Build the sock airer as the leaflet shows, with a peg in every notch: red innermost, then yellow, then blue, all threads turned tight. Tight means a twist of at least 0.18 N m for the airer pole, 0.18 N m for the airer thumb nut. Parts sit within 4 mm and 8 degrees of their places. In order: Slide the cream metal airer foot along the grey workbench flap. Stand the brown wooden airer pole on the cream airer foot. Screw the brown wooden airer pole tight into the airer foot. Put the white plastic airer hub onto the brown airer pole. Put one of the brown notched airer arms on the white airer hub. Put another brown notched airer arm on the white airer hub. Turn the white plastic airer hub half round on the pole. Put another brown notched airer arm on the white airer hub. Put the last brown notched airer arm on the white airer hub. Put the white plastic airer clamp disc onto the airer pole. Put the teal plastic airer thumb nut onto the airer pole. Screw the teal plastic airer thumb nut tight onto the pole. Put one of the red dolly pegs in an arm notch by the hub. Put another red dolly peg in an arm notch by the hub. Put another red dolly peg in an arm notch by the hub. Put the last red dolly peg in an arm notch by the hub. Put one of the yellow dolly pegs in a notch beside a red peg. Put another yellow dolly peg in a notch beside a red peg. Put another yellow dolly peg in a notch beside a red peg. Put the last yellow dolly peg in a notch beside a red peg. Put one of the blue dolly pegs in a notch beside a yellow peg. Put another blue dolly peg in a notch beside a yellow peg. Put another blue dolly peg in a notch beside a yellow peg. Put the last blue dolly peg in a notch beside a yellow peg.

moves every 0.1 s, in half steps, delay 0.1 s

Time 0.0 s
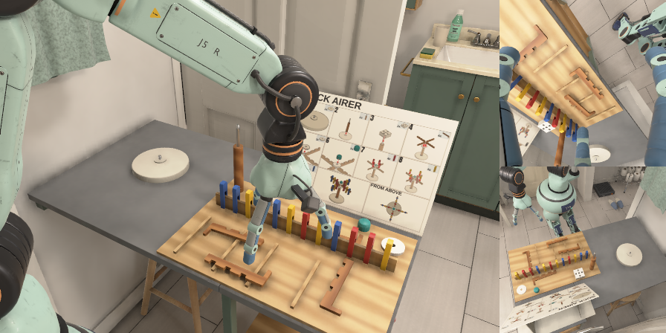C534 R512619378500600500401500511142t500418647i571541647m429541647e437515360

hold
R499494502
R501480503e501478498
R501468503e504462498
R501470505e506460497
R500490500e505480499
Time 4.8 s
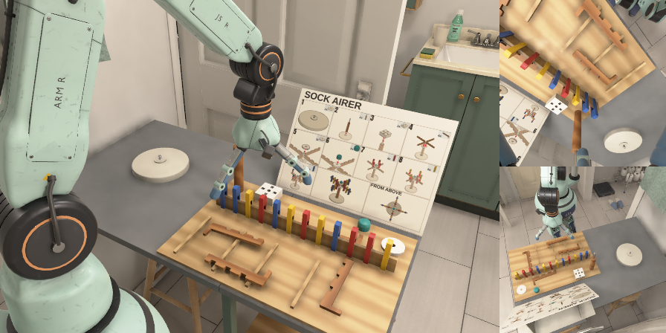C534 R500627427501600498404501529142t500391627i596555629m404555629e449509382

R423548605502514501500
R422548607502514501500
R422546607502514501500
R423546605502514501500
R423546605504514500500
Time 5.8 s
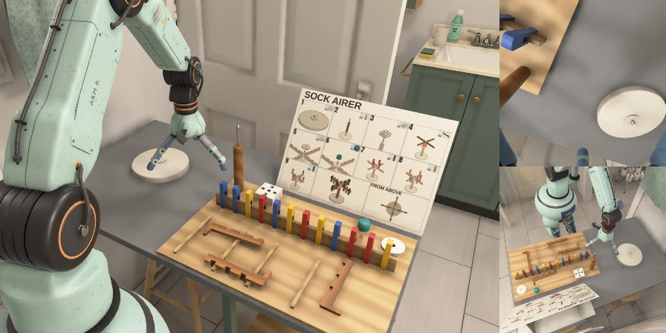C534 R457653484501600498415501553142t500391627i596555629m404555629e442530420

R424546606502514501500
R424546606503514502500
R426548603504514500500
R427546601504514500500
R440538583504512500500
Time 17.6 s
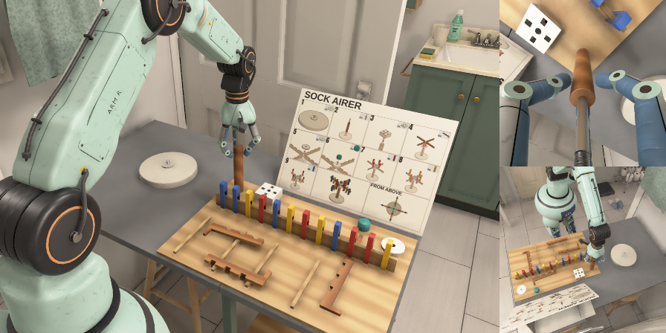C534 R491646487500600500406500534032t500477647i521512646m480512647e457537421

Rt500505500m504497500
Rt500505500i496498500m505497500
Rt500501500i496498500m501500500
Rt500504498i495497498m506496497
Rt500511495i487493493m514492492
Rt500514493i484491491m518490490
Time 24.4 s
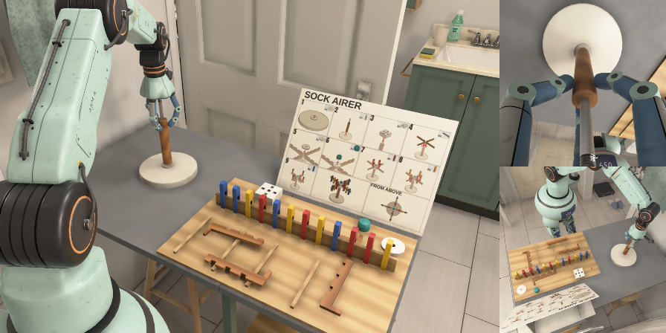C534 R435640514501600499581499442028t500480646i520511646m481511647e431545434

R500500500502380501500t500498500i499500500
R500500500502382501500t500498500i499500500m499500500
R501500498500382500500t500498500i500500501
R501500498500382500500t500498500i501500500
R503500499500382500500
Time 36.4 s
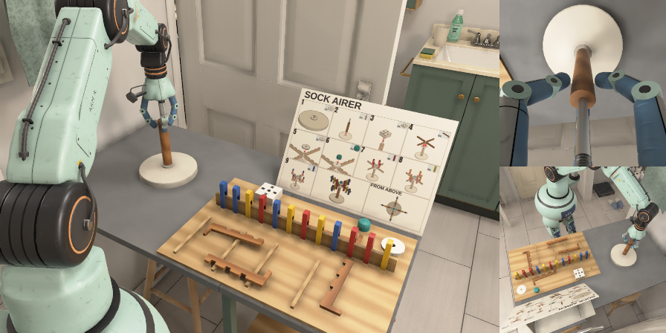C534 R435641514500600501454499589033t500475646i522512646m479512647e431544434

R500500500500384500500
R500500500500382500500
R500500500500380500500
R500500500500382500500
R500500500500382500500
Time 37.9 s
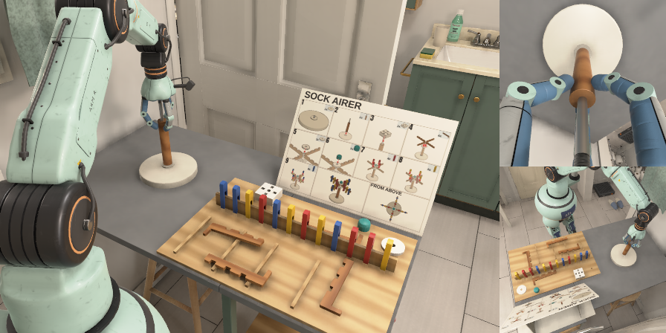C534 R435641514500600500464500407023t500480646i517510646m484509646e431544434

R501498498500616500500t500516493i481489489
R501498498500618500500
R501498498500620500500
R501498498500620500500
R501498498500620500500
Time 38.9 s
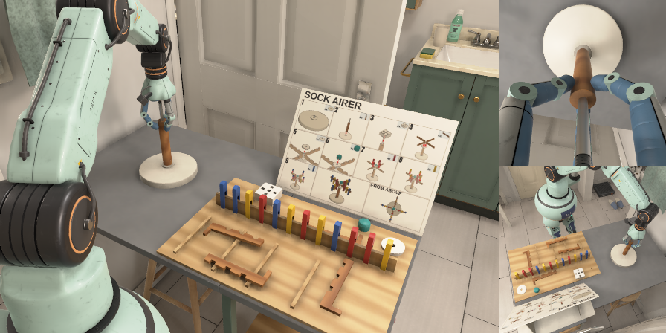C534 R435641514500600500439500579022t500481646i517510646m484510646e431544434

R498498499500618500500
R500498500500620500500
R500498500502620501500
R500498500502618501500
R498498499500618500500m518487489
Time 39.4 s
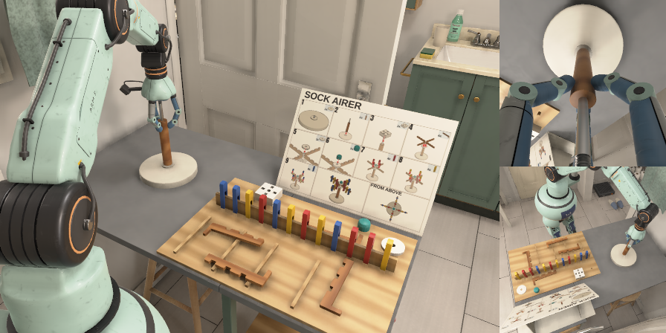C534 R435641514500600500545500589022t500481646i517510646m484510646e431544434

R500500500500620500500
R500500500500620500500
R500498500500620500500
R500498500500620500500
R500500500500618500500t500512494i485492492m514490492
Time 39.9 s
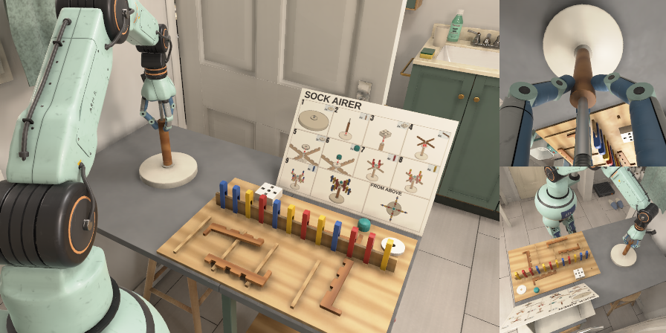C534 R435641514500600500600500499022t500481646i517510646m484510646e431544434

R500500500500618500500t500504499i495497498m505497498
R501498498500604500500t500499500i501500500m499501500
R501500498500522500500t500497500i503502500m497502500
R500500500501430498500t500497500i503502500m497502500
R500500500501388498500
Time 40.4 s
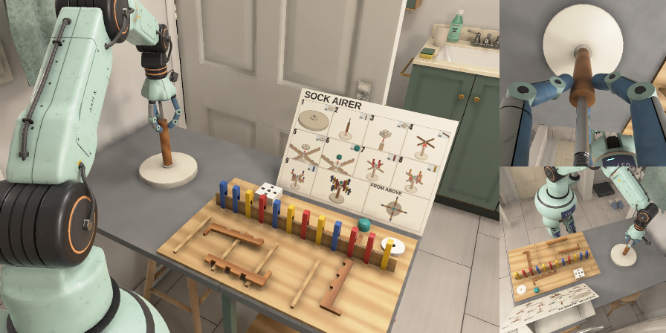C534 R435641514499600501568501427026t500479647i518510646m483511646e431544434

R500500500500380500500t500498500m498501500
R500500500498382499500m498500500
R500500500500382500500i501501500m498500500
R500500500500382500500t500499500
R500500500500380500500
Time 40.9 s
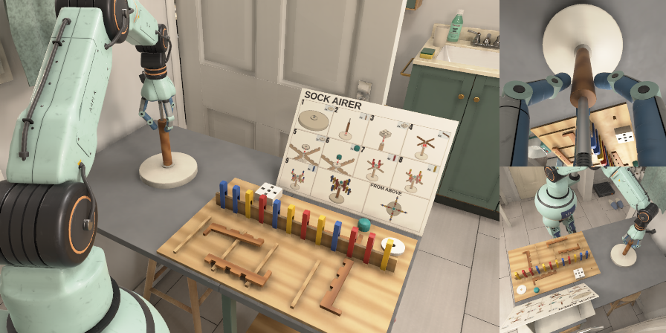C534 R435641514500600501597500526032t500476647i521512646m479512646e431544434

R500500500500382500500
R500500500500382500500
R500500500500382500500
R500500500500382500500
R500500500500382500500
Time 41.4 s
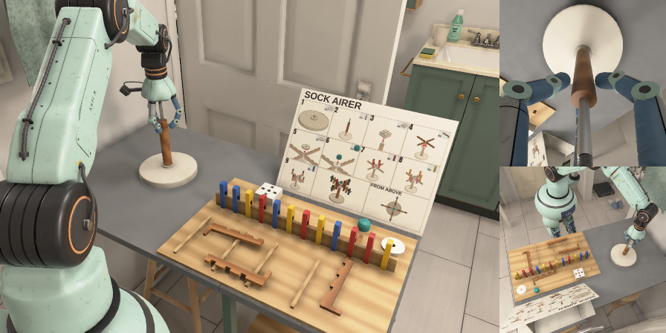C534 R435641514500600501519499598033t500475647i521512646m479512646e431544434

R500500500498380499500
R500500500498382499500
R499500502500382500500
R500500500500380500500
R500500500500380500500
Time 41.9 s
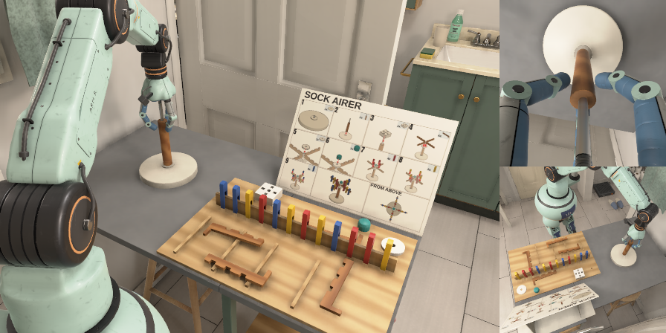C534 R435641514500600500420500561033t500475647i521512646m479512646e431544434

R500500500500382500500
R500500500500382500500
R500500500500380500500
R500500500500380500500t500505500i496498500m504498500
R500500500500382500500
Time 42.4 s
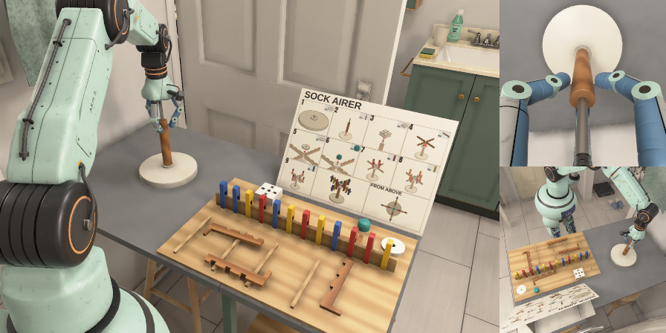C534 R435641514500600500411500454033t500475647i521512646m479512646e431545434

R500500500500390500500t500505500i496498500m504498500
R500500500500434500500t500505500i496498500m504498500
R500500500502476501500t500500499i496498500m500499500
Rt500504498i497498498m504498498
Rt500510495i490493494m512494494
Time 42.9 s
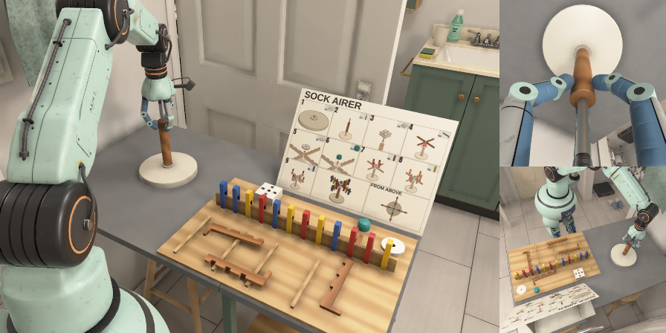C534 R435641514500600500466500406025t500480647i517511647m482510647e431544434

R500500500500508500500t500516493i484489490m519490490
R498500499500550500500t500522489i476485484m526486484
R498500499500594500500t500522489i475484483m526485483
R501498498500616500500t500524487i472484481m526484481
R501498498500618500500t500526485i469483477m529482478
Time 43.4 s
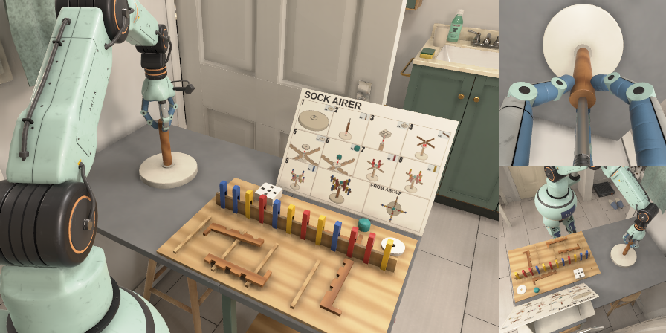C534 R435641514500600501435500424021t500481646i517509646m485510646e431544434

R501498498500618500500t500529483i467481474m532480474
R500498500500620500500t500530481i466480472m534480472
R500498500499620502500
R501498498499618502500i466479472
R499498497500618500500
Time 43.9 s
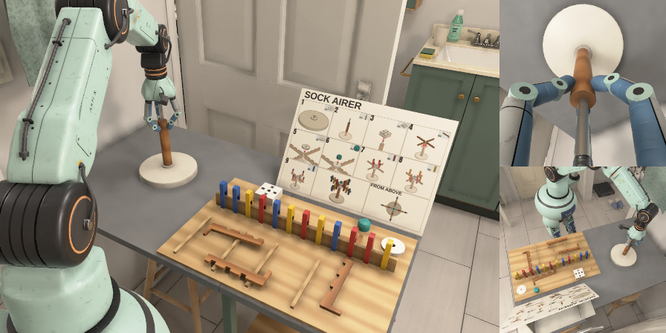C534 R435641514500600501403500525021t500482646i516510646m484510646e431544434

R498498499500618500500
R498498499500618500500
R500498500500616500500
R500498500500618500500
R500498500500620500500
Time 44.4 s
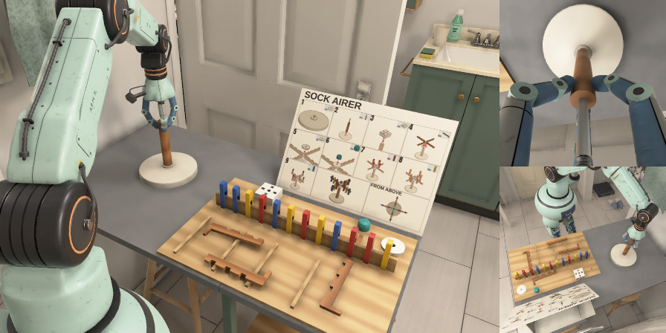C534 R435641514500600500479500598021t500482646i516510646m485510646e431544434

R500498500500620500500
R500498500502616501500
R501498498502618501500
R501498498500612500500
R500498500500578500500
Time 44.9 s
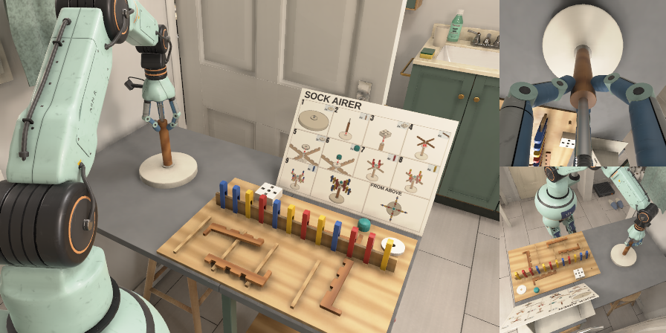C534 R435642514500600501579500561021t500482646i516510646m485510646e431544434

R500498500500544500500
R500498500500526500500
R500498500500522500500t500529482i465480471m532478472
R500498500500522500500
R500498500500524500500
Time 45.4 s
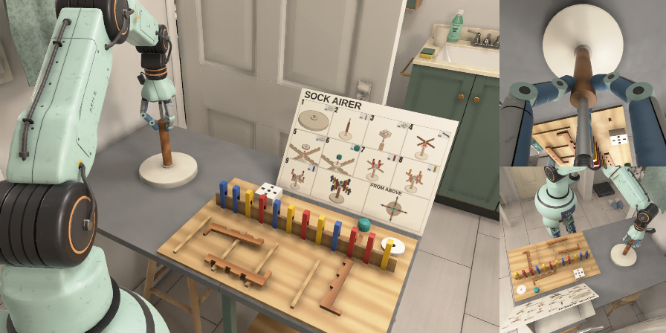C534 R435642514500600500598500520021t500482646i517509646m486511646e431545434

R500498500500524500500
R500498500500524500500i463482471m530476473
R500498500500524500500
R500498500500524500500i462484471m529474473
R500498500500524500500
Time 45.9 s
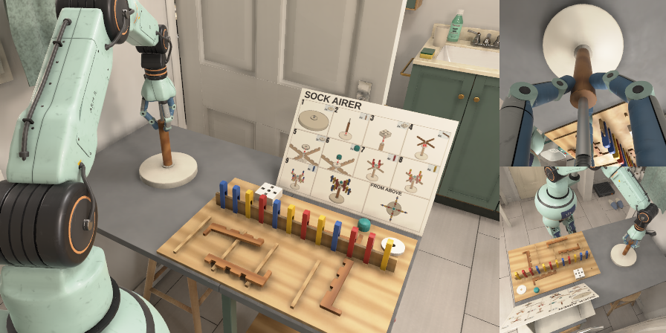C534 R435642514500600500600500498021t500482646i518507646m487512645e431545434

R500498500500522500500
R500498500500518500500t501529482i462486471m528472473
R500498500500512500500
R500498500501508498500t501529482i461487471m527471473
R500498500501508498500
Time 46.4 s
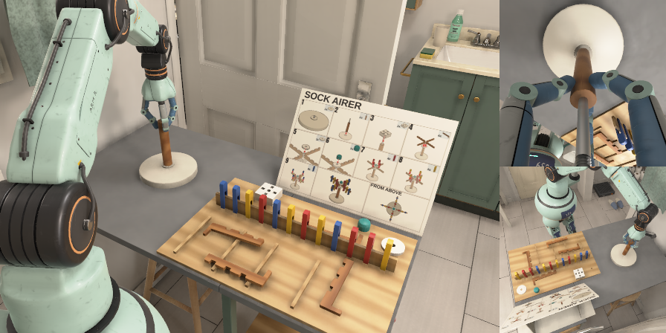C534 R435642514499600500598501481020t500482646i518506645m487513645e431545434

R500498500500510500500t501529482i460488470m527470472
R500498500500510500500
R500498500500510500500
R500498500500510500500t501529482i460489470m526469472
R500498500500510500500
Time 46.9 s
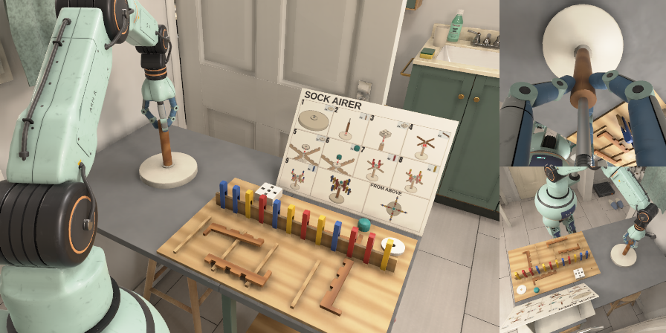C534 R435642514500600501597500474020t500482646i518506645m487513645e431544434

R500498500500508500500
R500498500500510500500t501529482i459490470m525468472
R501498498500510500500t501529482
R501498498500510500500t501529482m525467472
R500498500500510500500t501529482i459490470
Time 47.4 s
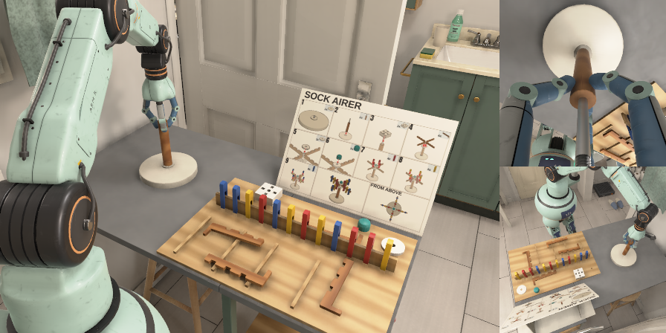C534 R435642514500600501595501468020t500482646i517507645m487512645e431544434

R500498500500510500500t502529482i459491470
R500498500500510500500t502529482m525466471
R500500500500496500500t502529482i459492470
R500500500500494500500t502529482
Rt502529482
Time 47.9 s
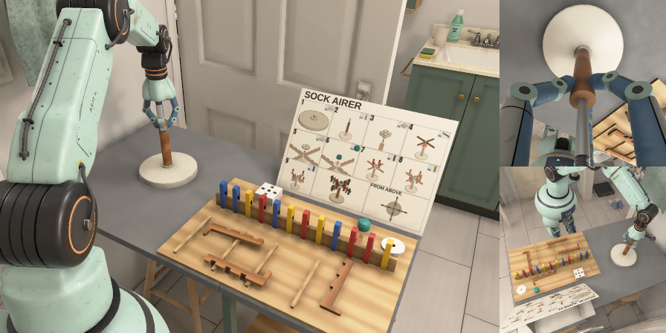C534 R435642514499600501594501465020t500482646i517507645m486512645e431545434

Rt502529482m525465471
Rt502529482i459493470
Rt501516492i476495487m518481486
Rt500501500i499500500m501500500
R501498498t500498500i502501500m498501500
Rt500496500i503502500m496501500
R500500500t500494500i504504500m493501500
Rt500494499i504506500m493501500
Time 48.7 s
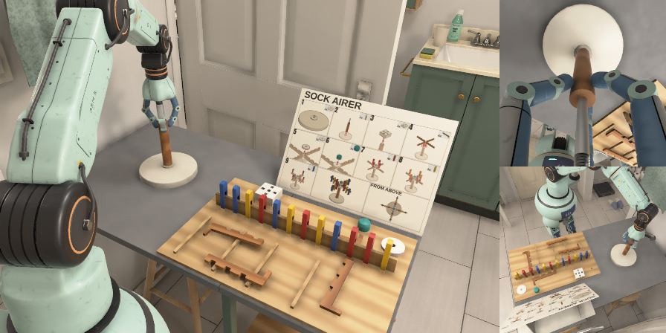C534 R435641514499600500594501465027t500478646i520508646m483513646e431544434

Rt500496500m495500501
hold
Ri500501501
Ri500500501m499500500
R500486500
R500466500
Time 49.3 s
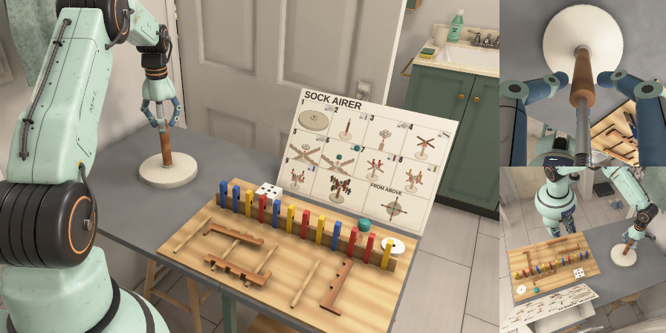C534 R435641514499600500594501465038t500473646i524514647m477514647e431544434

R500444500500502500500
R500426500
R500418500500504500500
R498416499500504500500
R504420498500504500500
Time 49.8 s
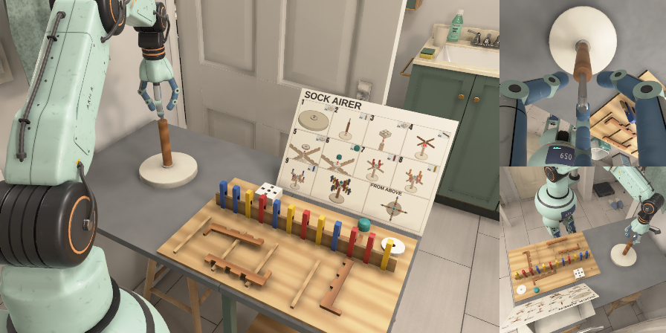C534 R435626514499600501593501463038t500473646i523513647m477514647e431539430

R511432493500504500500
R523452488498504499500
R532472484497504501500
R547496479499504502500
R558516471500504500500
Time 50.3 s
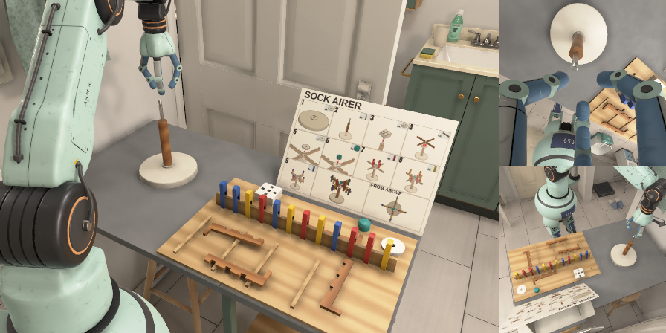C534 R440610512499600500592501460038t500473646i523513647m477514647e433534426

R571538465500504500500t500495500i504502500m496502500
R583556460500506500500
R590570457t500492500i507504500m493504500
R592574454500504500500
R594578453498506499500t500492500i508505500m492504500
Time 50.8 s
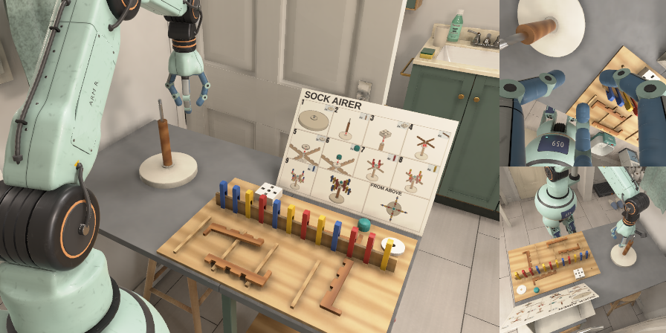C534 R460621502499600501590501456048t500468646i527516647m473516647e442531422

R594578453499506497500m494503500
R593576455501506498500t500491500i508505500m492505500
R593576455501506498500
R593576455501506498500t500491500i508505500m492505500
R594578453501506498500
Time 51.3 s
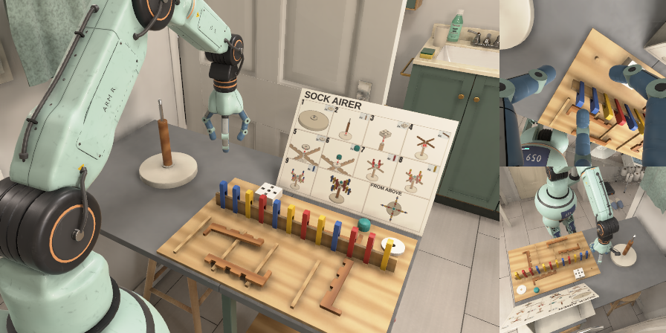C534 R486642490499600501587501451071t500456646i537522647m463522647e455535422

R592574454501504498500
R585570457499504497500
R571558465499504497500
R551542476501504498500
R527522486
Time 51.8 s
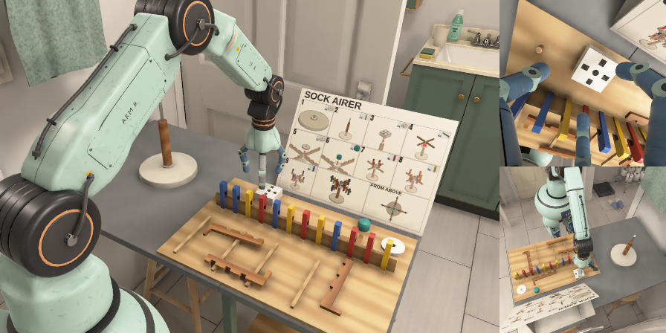C534 R509662478500600500585500447083t500450646i543525647m457525647e469546422

hold
hold
R499500502
hold
R500502500
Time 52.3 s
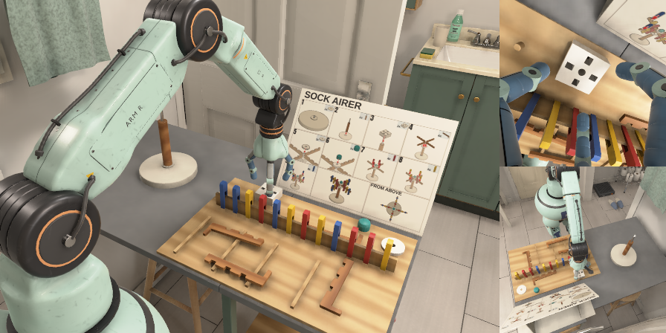C534 R513665477501600501584500446083t500450646i543525647m457525647e472547422

R500506500
R501516503
R501528505
R501534505500498500500
R501534505
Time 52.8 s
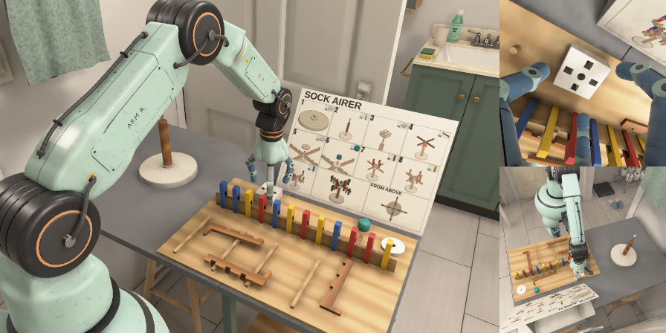C534 R513668477500600501584500446083t500450646i543525647m457525647e472550423

R501530503t500505500i496497500m504497500
R499522502
R501510503500500500500t500505500i496497500m504497500
Rt500505500i496498500m504497500
Rt500505500i495498500m504498500
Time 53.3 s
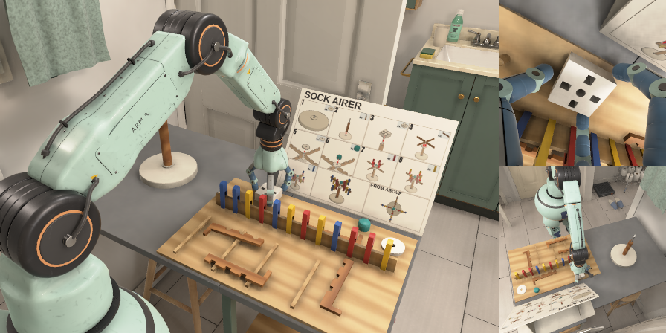C534 R513675478500600501585500447075t500455646i540523647m461523647e474555426

Rt500505500i495498500m504498500
Rt500505500i495497500m505498500
Rt500505500i499499500m501500500
Rt500501500m501500500
Rt500506499i491495498m509495498
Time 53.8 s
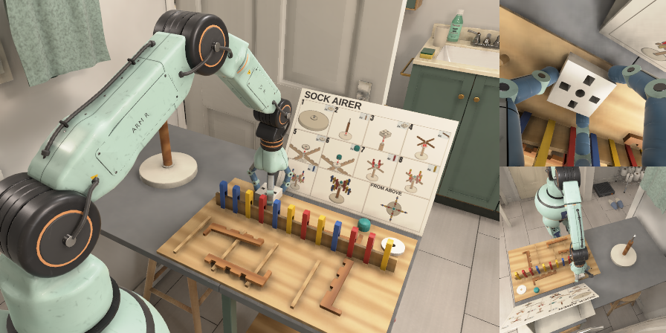C534 R513675478500600501585500447065t500461647i536520647m464521647e474555426

Rt500511497i482490495m518490495
Rt500516495i476487492m523487492
hold
R498488499i478489492
R497468501
R477446512500502500500i478490492
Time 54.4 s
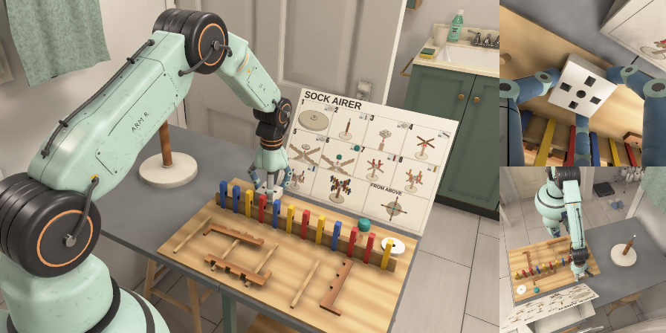C534 R513673478500600501585500447060t500464646i534519647m465519646e474554425

R443428527499508502500m522489493
R417418540499512502500
R407416545499514502500
R404416546499514502500
R401416547499516502500
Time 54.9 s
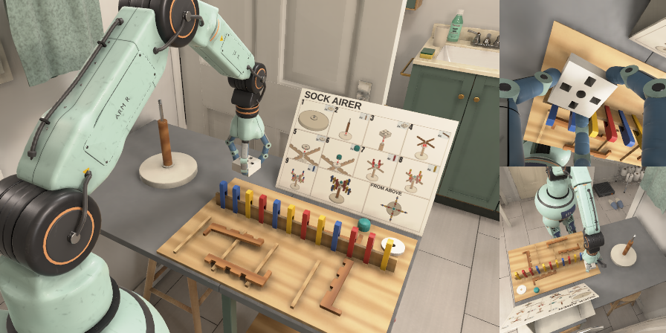C534 R495653487500600501579501439060t500464646i533519646m465519646e462542424

R401416547500516500500
R401416547500516500500
R404416546499514502500t500511497i477492493m524492493
R403416548499516502500
R404418546500516500500
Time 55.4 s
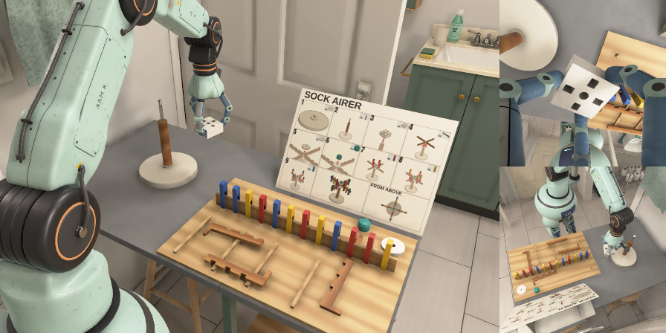C534 R468630499500600500570500428057t500467645i533518646m465518646e446533422

R401416547500516500500m525492492
R404428546499514502500
R403444548499514502500i476493492m525493492
R419472541500510500500
R439500529
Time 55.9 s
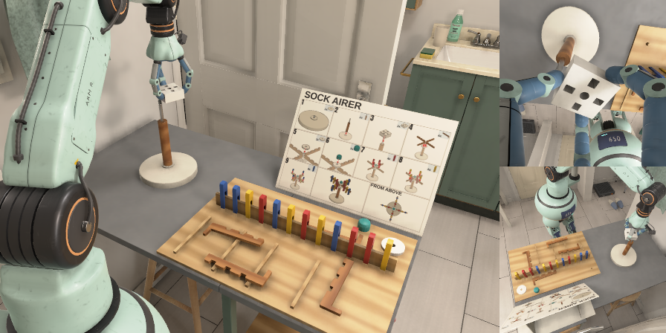C534 R441611512500600500559500419057t500468645i533518646m465518646e434534425

R462512517i476494493m524494493
R486508508
Rt500508498
hold
hold
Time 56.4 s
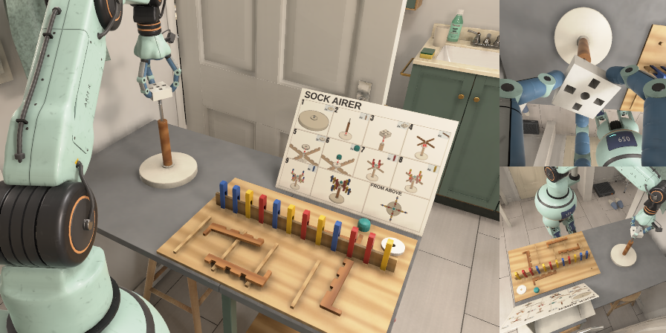C534 R435613515500600500558500419057t500468645i533519646m466519646e431537429

Ri476494492
R500502500
R500506500i475495492m525494492
R500508500498502499500t500507498
R500510500497502498500
R499510502t500506498
R499510502m525495492
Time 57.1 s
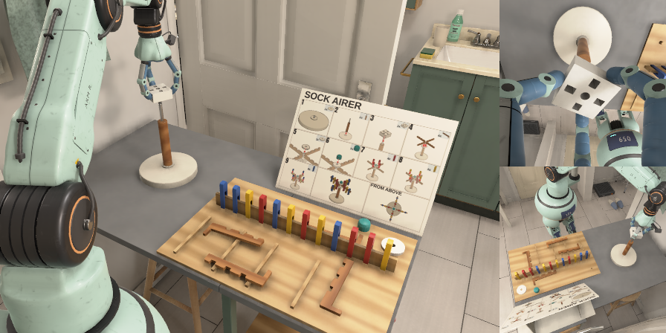C534 R435614515501600499558499418057t500469645i533519646m465519646e430538430

R502510501
R501510498t500503499i475495492m526495492
R500500500
Rm526496492
Rt500502499i475496492
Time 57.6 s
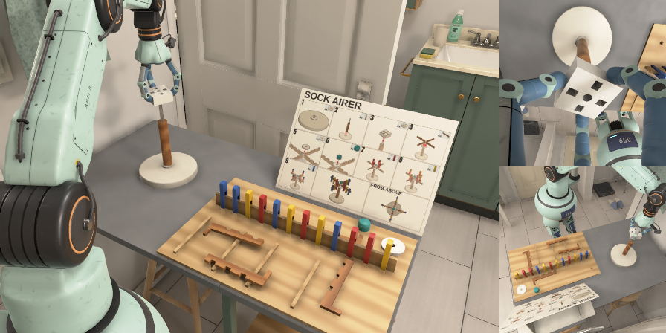C534 R435616515501600499558499418056t500470645i533519646m465519646e430539430

hold
hold
R500498500t500502500
hold
R500498500498500499500
R500498500
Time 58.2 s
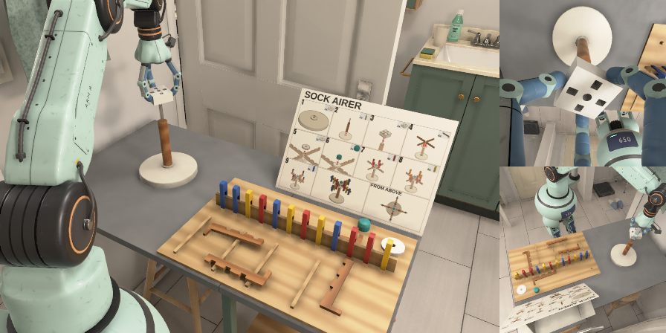C534 R435616515501600499558498418056t500470645i533519646m465519646e430539430

R499498502498500496500
R498498503494500494500
R498502503493500496500
R498504503495500497500
R499506502
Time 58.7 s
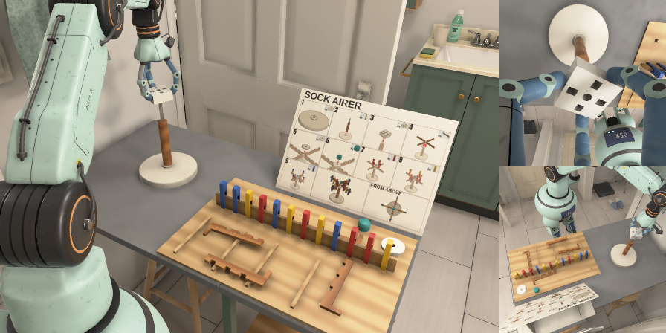C534 R434615516504600495558493419056t500470645i533519646m465519646e429542432

R498510499
R500510500
R500508500
R500506500
R500504500
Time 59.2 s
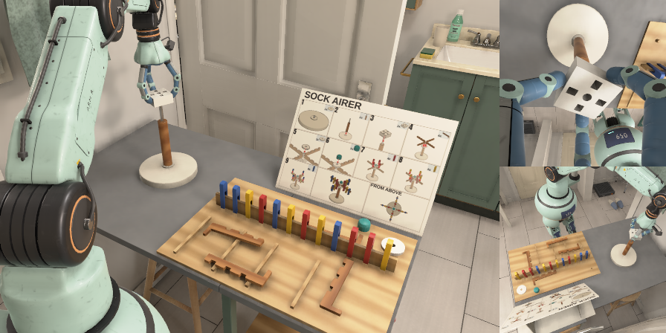C534 R434618516505600494558492419056t500470645i533519646m465519646e429543433

hold
hold
hold
R500506500
R500514500
R500526500
